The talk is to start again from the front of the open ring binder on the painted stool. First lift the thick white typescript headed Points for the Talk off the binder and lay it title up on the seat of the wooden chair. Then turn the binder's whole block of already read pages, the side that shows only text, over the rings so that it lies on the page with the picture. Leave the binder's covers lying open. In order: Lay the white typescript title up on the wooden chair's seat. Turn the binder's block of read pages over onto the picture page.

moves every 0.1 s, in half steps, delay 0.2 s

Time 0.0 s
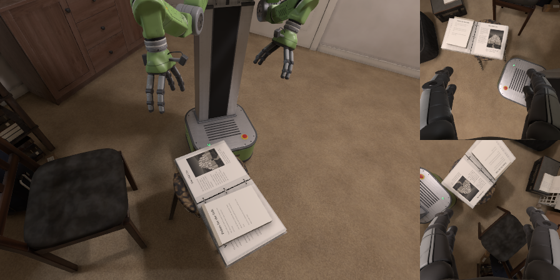C551 R473619390512597477467482407126t518426647i518574647m482574647r482426647e486593471 L571631454467588465440509579126t518574647i518426647m482426647r482574647e579609544

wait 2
L502500496498504499500
L502502490495508496500
L504504482494512495500
R501498503 L504506476492518494500
L506508468489524491500e505508474
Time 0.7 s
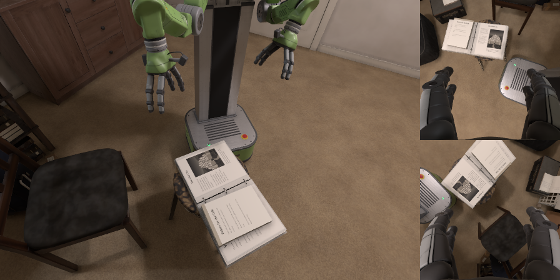C551 R473619390512597477467482407126t518426647i518574647m482574647r482426647e486593470 L572631452467588464443512582126t518574647i518426647m482426647r482574647e579611541

L505508460485528489500e507508470
L506506452482532486500e507510464
L508506447479536484500e511512457
L509504441478540481500e511512450
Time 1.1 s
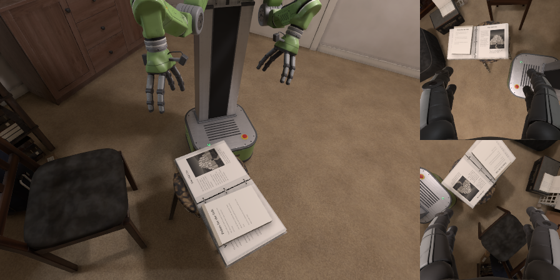C551 R473619390512597477467482407126t518426647i518574647m482574647r482426647e486593471 L573633444467587463461523589126t518574647i518426647m482426647r482574647e581613534

L510502434477544479500e512510444
L510500428473548477500e512508440
L511498422472550474500
L513494418469552471500
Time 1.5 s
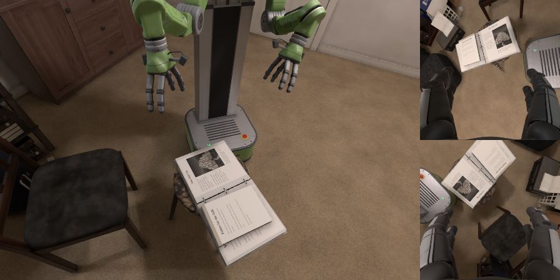C551 R473619390512597477467482407126t518426647i518574647m482574647r482426647e486592471 L574634430467585459495542591126t518574647i518426647m482426647r482574647e583615522

L512488415467556470500
L512484415468556468500
L512478414467556466500
L511472411466558463500
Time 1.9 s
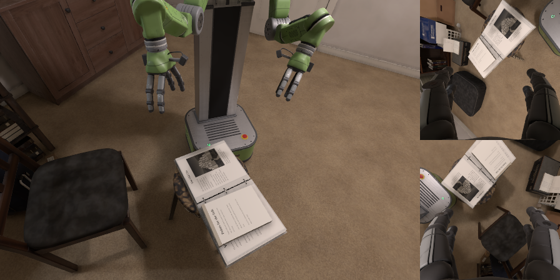C551 R473619390512597477467482407126t518426647i518574647m482574647r482426647e486593471 L577632411467582454541557572126t518574647i518426647m482426647r482574647e586617505

L511468411464558462500
L511464413465558460500
L512458414466556459500
L513454418466554459500
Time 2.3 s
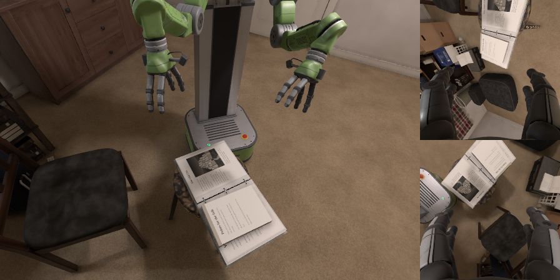C551 R473619390512597477467482407126t518426647i518574647m482574647r482426647e486593471 L579626391467579448579553530126t518574647i518426647m482426647r482574647e589615487

L511452422466554459500
L509450425467552457500
L509446432469548458500
L508446438470546460500
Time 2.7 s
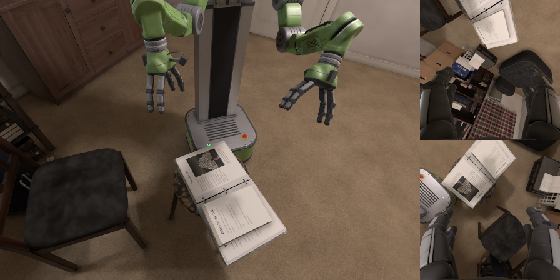C551 R473619390512597477467482407126t518426647i518574647m482574647r482426647e486593471 L582617372468575442595526482126t518574647i518426647m482426647r482574647e591609472

L508446442471542461500
L508448449473538462500
L505450454476536465500
L506452461478534466500
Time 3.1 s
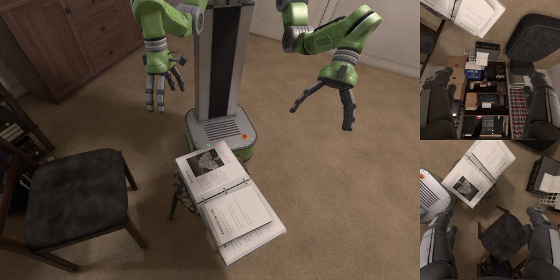C551 R473619390512597477467482407126t518426647i518574647m482574647r482426647e486593471 L584605358470572437586491449126t518574647i518426647m482426647r482574647e593602460

L506456468481528470500
L504460471484524473500
L502466477486522476500
L504472482487518481500
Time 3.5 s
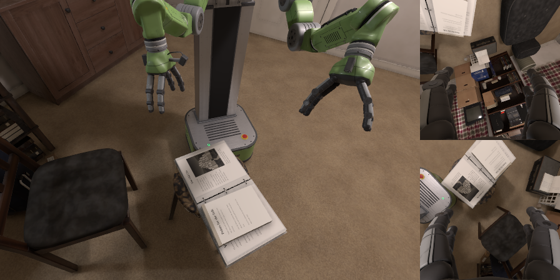C551 R473619390512597477467482407126t518426647i518574647m482574647r482426647e486593471 L585594348472569433563461433126t518574647i518426647m482426647r482574647e594595453

L503478488489512486500
L501482492493508490500
L500488496496506494500
hold
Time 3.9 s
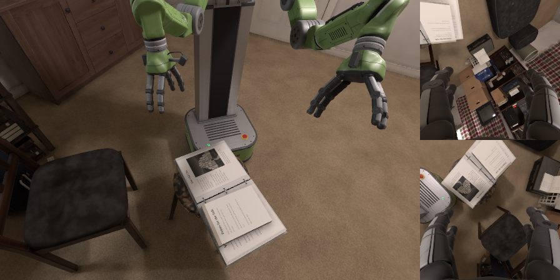C551 R473619390512597477467482407126t518426647i518574647m482574647r482426647e486593471 L585590344472567431551450430126t518574647i518426647m482426647r482574647e594592450

L501498503
hold
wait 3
L502498505
hold
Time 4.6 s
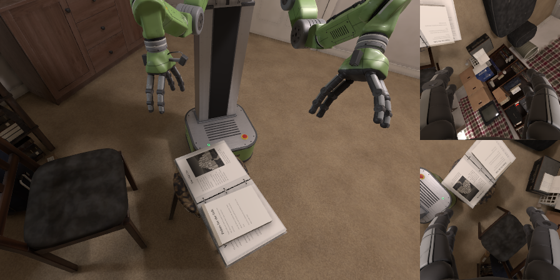C551 R473619390512597477467482407126t518426647i518574647m482574647r482426647e486592471 L585589344472567431549448430126t518574647i518426647m482426647r482574647e594592450

L500496504
hold
hold
hold
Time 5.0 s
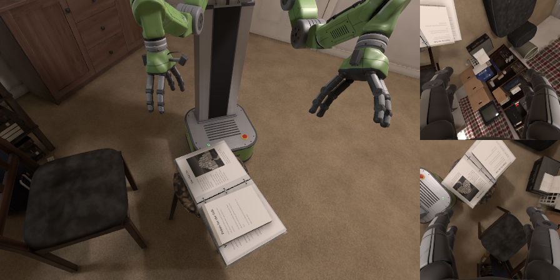C551 R473619390512597477467482407126t518426647i518574647m482574647r482426647e486592471 L585589344472567431549448430126t518574647i518426647m482426647r482574647e594592450

R499500502
R496502500498498504500
R490504498499494508500
R485506495499490513500
R477510492498488519500
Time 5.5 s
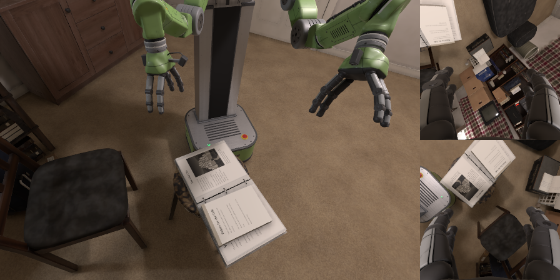C551 R471620390509597477470480407126t518426647i518574647m482574647r482426647e486593471 L585589344472567431549448430126t518574647i518426647m482426647r482574647e594592450

R472512490498484523500
R466512487497480527500
R462510483497478531500
R459508479496474538500e504506495
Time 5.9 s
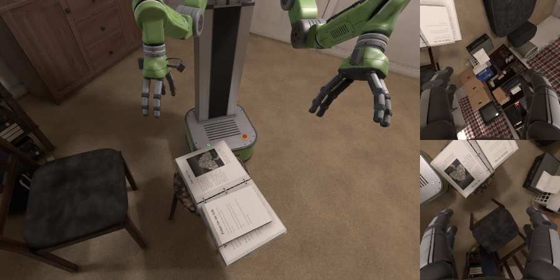C551 R465623387496597476484476404126t518426647i518574647m482574647r482426647e487594470 L585589344472567431549448430126t518574647i518426647m482426647r482574647e594592450

R456508476496470542500e504504500
R454502471499466546500
R453496464500462550500
R453490457500460555500
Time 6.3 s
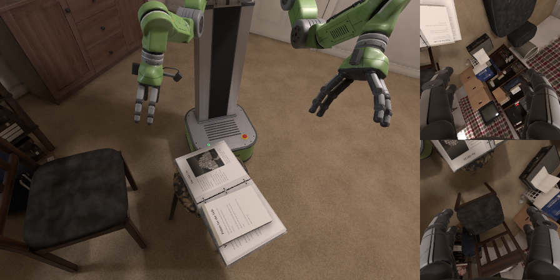C551 R454624381473592471514474404126t518426647i518574647m482574647r482426647e487595469 L585589344472567431549448430126t518574647i518426647m482426647r482574647e594592450

R458482453503456558500
R465474447503452563500
R475466438505450568500
R487456431505448572500e507510494
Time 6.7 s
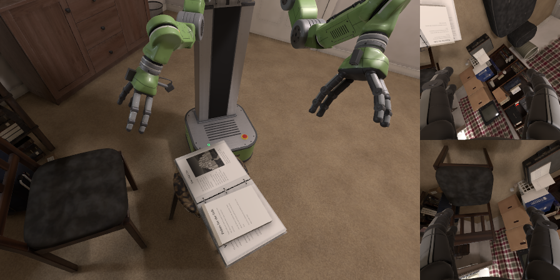C551 R444621370448576460553491415126t518426647i518574647m482574647r482426647e488598467 L585589344472567431549448430126t518574647i518426647m482426647r482574647e594592450

R504450427506446575500e509508495
R522440420507444578500e506508496
R540420411503442582500e506508487
R562392401497442584500e506508476 Le501498498
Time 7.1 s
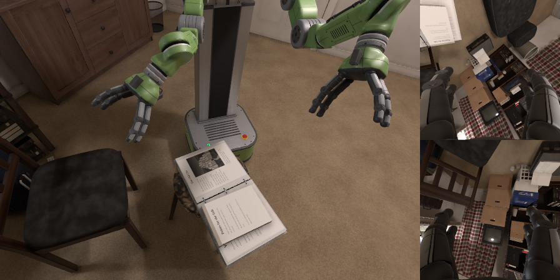C551 R444610353435545439576533443126t518426647i518574647m482574647r482426647e489600466 L585589344472567431549448430126t518574647i518426647m482426647r482574647e594592450

R584372400492444586500
R605360407487448588500
R625358420483450591500 L501500503
R646360434480452594500e512500459 Le501498498
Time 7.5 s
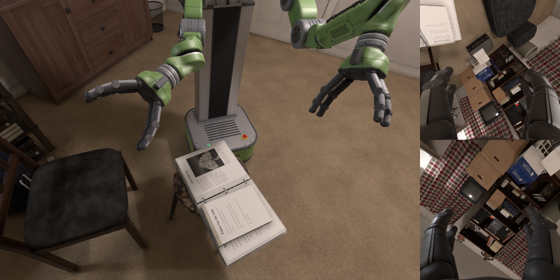C551 R461583330449504414557576470126t518426647i518574647m482574647r482426647e491600459 L585589344472567431549448430126t518574647i518426647m482426647r482574647e594592450

R664370453475456596500e512500457 Le501496498
R669384470471460594500e512494457 Le501496498
R655410482472462588500
R627438485474464578500
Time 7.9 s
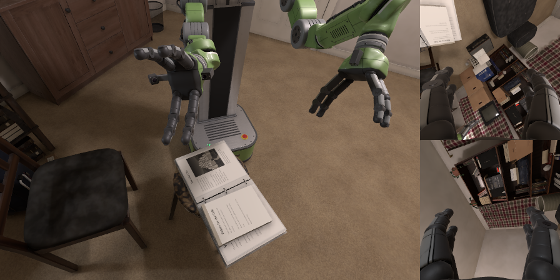C551 R496554318490466407504594465126t518426647i518574647m482574647r482426647e494599450 L585589344472567431549448430126t518574647i518426647m482426647r482574647e594592450

R604464487475466570500e495478456
R592480495475466566500
R591492501472470573500
R597506504462480595500e497470448
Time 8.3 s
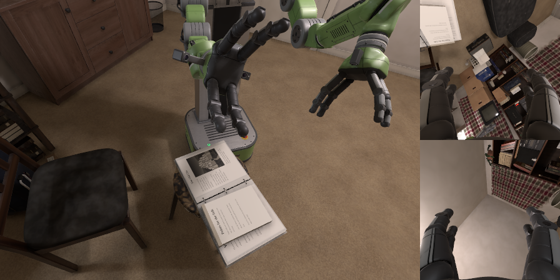C551 R522545315534456417467577445126t518426647i518574647m482574647r482426647e494595441 L585589344472567431549448430126t518574647i518426647m482426647r482574647e594591450

R602518508449488615500e499456447 Le500500496
R596534510436488623500e501452448
R582548513431484620500e501454448
R564558513432480614500e503452449
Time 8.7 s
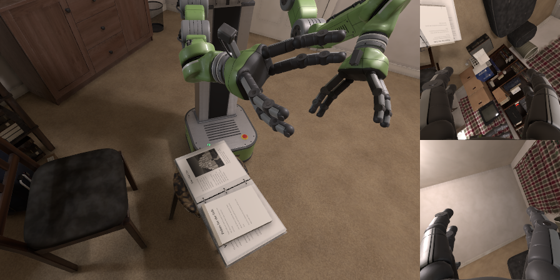C551 R545550316572473436436510423126t518426647i518574647m482574647r482426647e494587431 L585589344472567431549448430126t518574647i518426647m482426647r482574647e594592450

R544566515434474609500
R523570517436466603500
R503570517440462596500
R486564518445458589500e504446462 Le501500498
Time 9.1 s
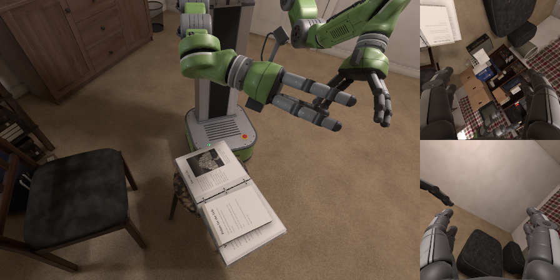C551 R556567320589519458486425435126t518426647i518574647m482574647r482426647e495579421 L585589344472567431549448430126t518574647i518426647m482426647r482574647e594592450

R472560518452454584500e503444464
R461552518458452575500e504450467
R452544518465450570500e505454469
R446534518470452563500e504452476 Le501500498
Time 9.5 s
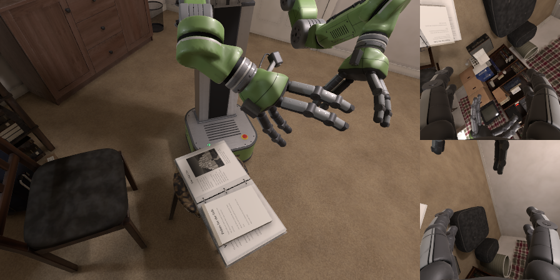C551 R550580323579554472545417468126t518426647i518574647m482574647r482426647e495569415 L585589344472567431549448430126t518574647i518426647m482426647r482574647e594592450

R443528516475454557500
R443520516481454553500
R443512514486458546500
R448506514488462541500
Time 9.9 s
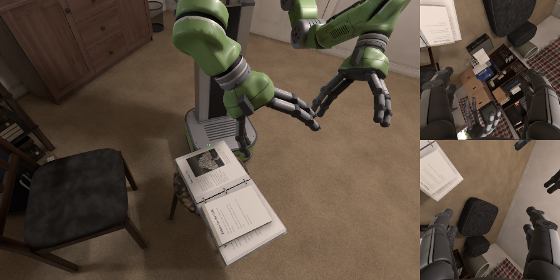C551 R536588326558580483581442507126t518426647i518574647m482574647r482426647e495561411 L585589344472567431549448430126t518574647i518426647m482426647r482574647e594592450

R450502513491466535500
R457498514494470528500
R464498512497476523500
R472496509498482519500
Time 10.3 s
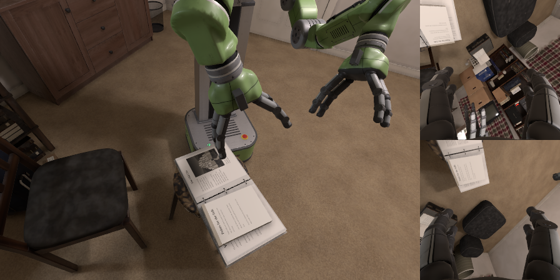C551 R525589329539592490588466533126t518426647i518574647m482574647r482426647e495555409 L585589344472567431549448430126t518574647i518426647m482426647r482574647e594592450

R482496507499486513500
R489496506499492508500
hold
hold
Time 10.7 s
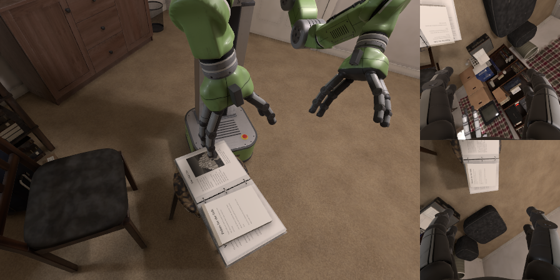C551 R520589329530595492587476543126t518426647i518574647m482574647r482426647e496553408 L585589344472567431549448430126t518574647i518426647m482426647r482574647e594592450

hold
hold
R502498505
R503496508
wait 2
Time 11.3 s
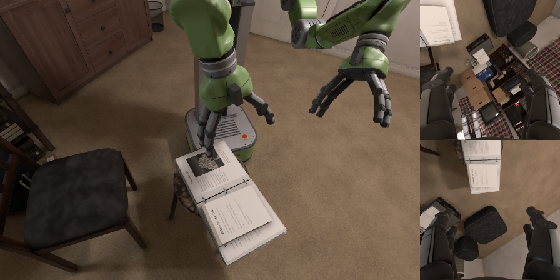C551 R520589330530595492587476543126t518426647i518574647m482574647r482426647e496553408 L585589344472567431549448430126t518574647i518426647m482426647r482574647e594592450

hold
Lt500495500i500501499m500501499r500499499
Li500509502
Li500517505m500502500r500498500
Li500517504m500504500r500495500
Li500517503m500505501r500495501
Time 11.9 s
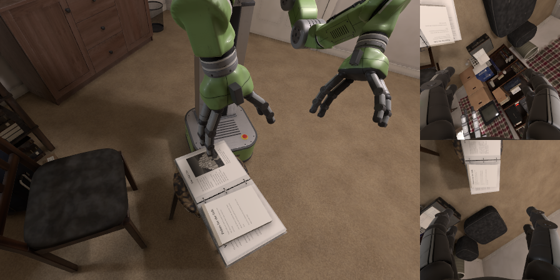C551 R520589330530595492587476543126t518426647i518574647m482574647r482426647e496553408 L585589344472567431549448430119t518569647i518434648m482427646r482573646e594592450

Li500517502m500505500r500495500
Li500517501m500505500r500494500
Li500517500m500505500
Li500517499m500506500r500494500
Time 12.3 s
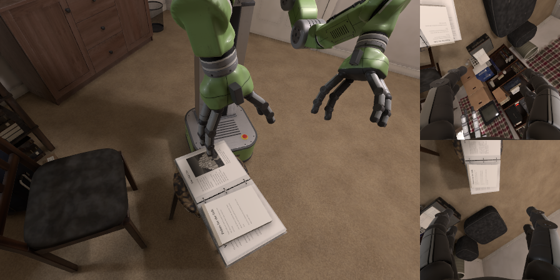C551 R520589330530595492587476543126t518426647i518574647m482574647r482426647e496553408 L585589344472567431549448430098t518569647i518455652m482434647r482566647e594592450

Li500516498m500506500r500494500
Li500516497m500505500
Li500516497
Li500516496
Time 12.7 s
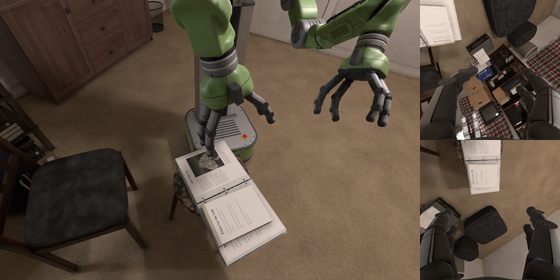C551 R520589330530595492587476543126t518426647i518574647m482574647r482426647e496553408 L585589344472567431549448430076t518569647i518477649m482441647r482558647e594592450

R500504504e502496496 L501504503t500501500i500515495e502504496
R500512504e502506496 L501512503t500502500i500515494e502514496
R500522504500500500500e500520496 L501522503t500502500i500514493e502522496
R501530503e501530494 L501530503t500502500i500514493e501530498
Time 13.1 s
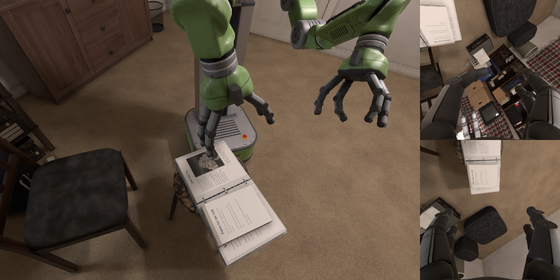C551 R520590330530595493587476543126t518426647i518574647m482574647r482426647e496554409 L585591344472567431549448430060t518570647i518494645m482442647r482558647e594594450

R501538503e502538496 L501540503t500502500i500513492e501538498
R501546503e502546496 L501546503i500513491e500544500
R500552504e502550496 L501550503i500509493e499546502
R500546504e502544496 L501544503i500506494e500542500
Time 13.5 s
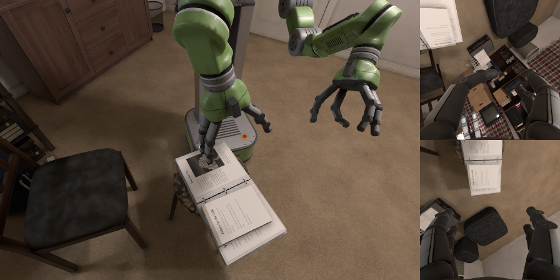C551 R520599330530595493587476543126t518426647i518574647m482574647r482426647e496563409 L585599344472567431549448430047t518573646i518510635m482442647r482558647e594602450

R500538504e502538496 L501540503i500504495e501540498
R500536504e502538496 L501536503i500503495e499538497
R500538504e502540496 L500538504i500502495e501538498
R501538503e502538496 L499538502i500502495e501538498
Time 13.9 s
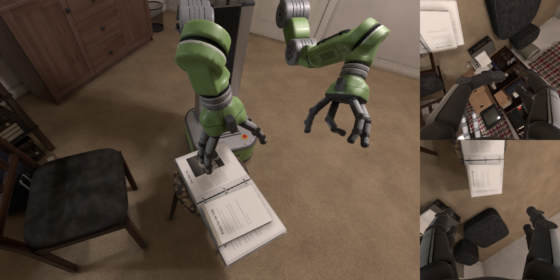C551 R520609330530595493587476543126t518426647i518574647m482574647r482426647e496572409 L585609344472567431549448430040t518573647i518516628m482442647r482558647e594612450

R501538503e502540496 L499540502i500502495e501538498
R500538504e502538496 L501538503i500502495e501538498
R500536504e502538496 L501536503i500501495e502538496
R500536504e502540496 L501536503i500501495e502538496
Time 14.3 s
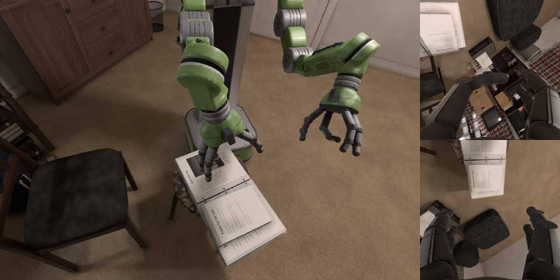C551 R520619330530595493587476543126t518426647i518574647m482574647r482426647e496581409 L585619344472567431549448430038t518573647i518519621m482442647r482558647e594620451

R501536503e502538496 L501536503t500499500i500501495e502538496
R501538503e502538496 L501538503i500501495e501540498
R501540503e502540496 L501540503t500499500i500501495e501540498
R500538504e502540496 L501540503t500499500i500501495e501540498
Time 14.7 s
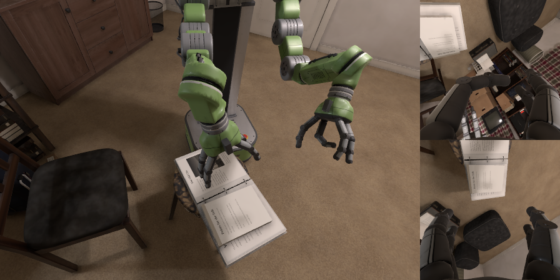C551 R520627330530595493587476543126t518426647i518574647m482574647r482426647e496590409 L585627344472567431549448430036t518572647i518520615m482442647r482558647e594629450

R500538504e502540496 L501540503t500499500i500500495e501540498
R500540504e502542496 L501540503t500499500i500500495e501540498
R501540503e502540496 L499540502t500498500i500500496e501540498
R501538503e502538496 L499538502e501540498
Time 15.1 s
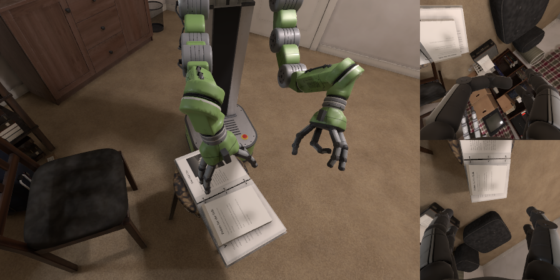C551 R520637330530595493587476543126t518426647i518574647m482574647r482426647e496599409 L585637344472567431549448430033t518570647i518521608m482442647r482558647e594638450

R501540503e502540496 L501538503e501540498
R500536504e502540496 L501536503e501538498
R500528504e502532496 L501530503e500534496
R501518503e502522496 L501520503e501526494
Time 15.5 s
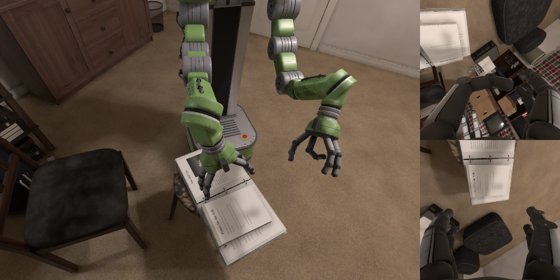C551 R520645330530595493587476543126t518426647i518574647m482574647r482426647e496608409 L585645344472567431549448430032t518569647i518521607m482442647r482558647e594647450

R501510503e502512496 L501510503
Re502504496
hold
hold
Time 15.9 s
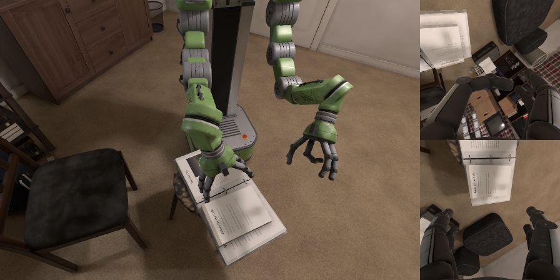C551 R520648330530595493587476543126t518426647i518574647m482574647r482426647e496611408 L585648344472567431549448430032t518569647i518521607m482442647r482558647e594651450

hold
R501502503 L499502502
R501508503e502510496 L499508502e500508500
R500516504e502518496 L501518503e501518498
R500526504e502528496 L501528503e501528498
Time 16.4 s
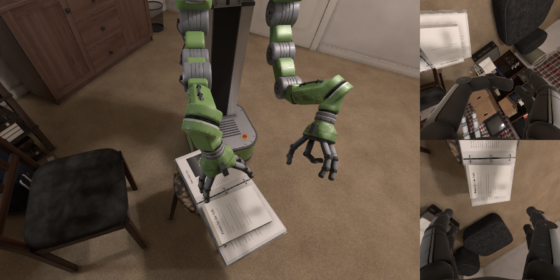C551 R520649330530595493587476543126t518426647i518574647m482574647r482426647e496612408 L585649344472567431549448430032t518569647i518521607m482442647r482558647e594652450

R501536503e502536496 L501536503e500534500
R501544503e501542498 L499544502e499540502
R501544503e501544498 L499546502e499542502
R499540502e502540496 L501540503e500540500
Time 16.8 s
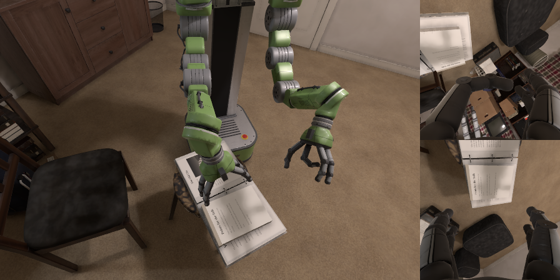C551 R520657330530595493587476543126t518426647i518574647m482574647r482426647e496620409 L585657344472567431549448430032t518569647i518521607m482442647r482558647e594659450

R499536502e502538496 L501536503e501538498
R500536504e502538496 L501536503e501538498
R500538504e501540498 L501540503e501538498
R501536503e502538496 L501536503e501538498
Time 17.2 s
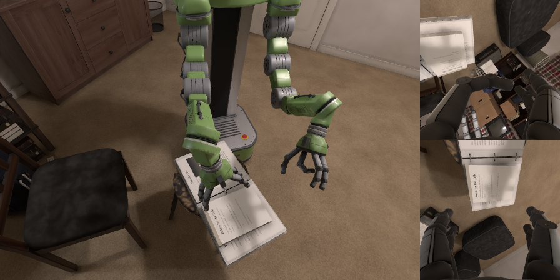C551 R520667330530595493587476543126t518426647i518574647m482574647r482426647e496629409 L585667344472567431549448430032t518569647i518521607m482442647r482558647e594668450

R501538503e502538496 L501538503e501538498
R501538503e502538496 L499538502e501538498
R501536503e502538496 L499536502e501538498
R501536503e502538496 L501538503e501538498
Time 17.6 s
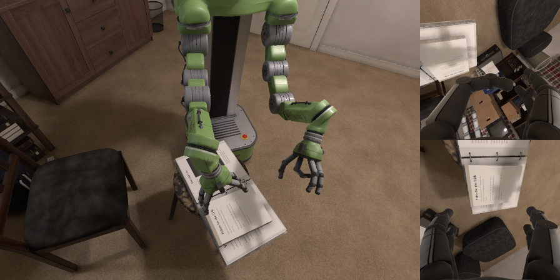C551 R520675330530595493587476543126t518426647i518574647m482574647r482426647e496638409 L585675344472567431549448430032t518569647i518521607m482442647r482558647e594677450

R501538503e501538498 L502538501e501538498
R501536503e501538498 L502536501e501538498
R499536502e502540496 L499538502e501538498
R499536502e502538496 L499536502e500538500
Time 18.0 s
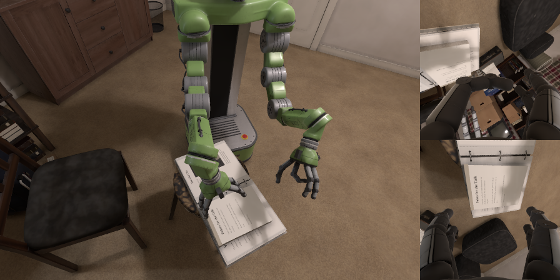C551 R520683330530595493587476543126t518426647i518574647m482574647r482426647e496646409 L585683344472567431549448430032t518569647i518521607m482442647r482558647e594685450

R500536504e501538498 L501536503e500538500
R500534504e501536498 L501534503e501536498
R501534503e502536496 L501536503e501536498
R501536503e502536496 L499536502e501536498
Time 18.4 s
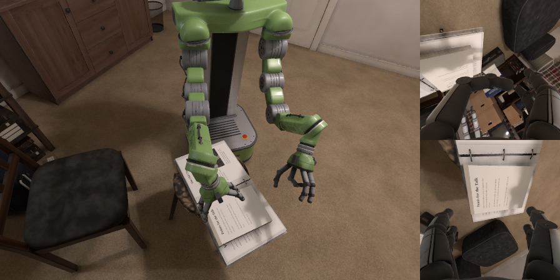C551 R520692330530595493587476543126t518426647i518574647m482574647r482426647e496655409 L585692344472567431549448430032t518569647i518521607m482442647r482558647e594694450

R501536503e502536496 L499536502e501536498
R499536502e502536496 L500536500e501536498
R499534502e502536496 L502534501e501536498
R501532503e502536496 L501534503e501536498
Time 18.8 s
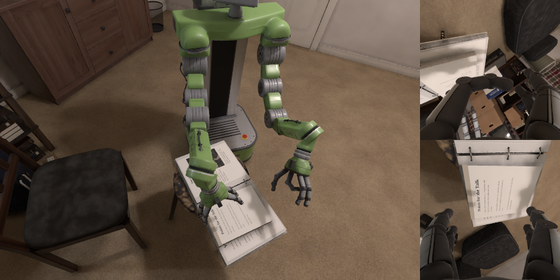C551 R520700330530595493587476543126t518426647i518574647m482574647r482426647e496663409 L585700344472567431549448430032t518569647i518521607m482442647r482558647e594702450

R501528503e502532496 L501528503e501534498
R501520503e502526496 L499520502e500528496
R499510502 L499510502e501516494
Le499506497
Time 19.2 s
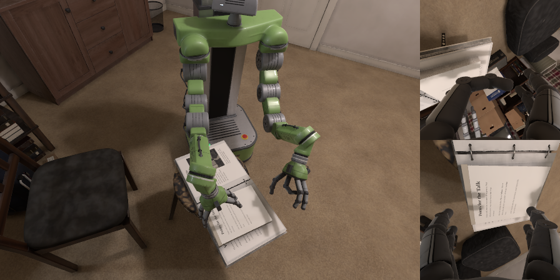C551 R520706330530595493587476543126t518426647i518574647m482574647r482426647e496670408 L585706344472567431549448430032t518569647i518521607m482442647r482558647e594709450

hold
R501500503 L502500501
hold
hold
